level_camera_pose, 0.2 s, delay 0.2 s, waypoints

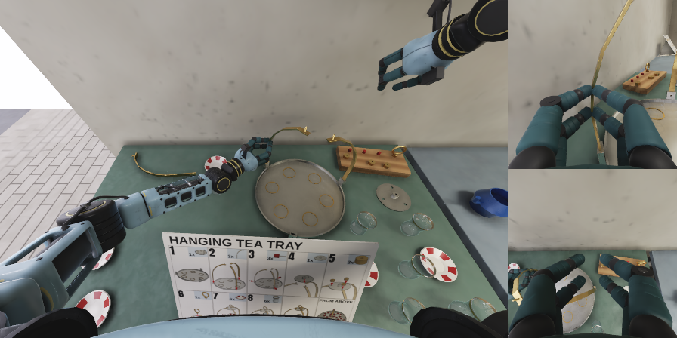R 331 226 452, 0 76 64, 100 1 0, 20, tips 19 -18 131, 19 18 131, -19 18 131, -19 -18 131. L 47 484 483, 73 0 69, 68 19 -71, 0, tips 19 7 130, 19 -7 130, -19 -7 130, -19 6 130. Base. Head 0 52. Camera 635, 0 79 61, 100 0 0
R583557363500576564600501500020t500500500i500500500m500500500r500500500 L512621371573500569568519429000t500500500i500500500m500500500r500500500 B500500500 E500500

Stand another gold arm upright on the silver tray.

R583557363500577564600500501020t500500499m500501499r500499500 L512623371573500569567519429001t500476485i500534475m500535473r500466473 E500502
